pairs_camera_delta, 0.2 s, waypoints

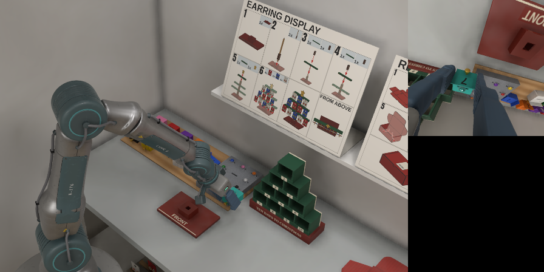R 55 181 1696, 30 49 82, -73 -44 53, 43. Base. Camera 1277, 0 -78 -62

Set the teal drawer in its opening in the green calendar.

position x=+50 y=+30 z=-14 rotation rx=-1.2 ry=-0.1 rz=-0.1 grip=-3 | base forward=+0 left=+1 turn_left=+0.0
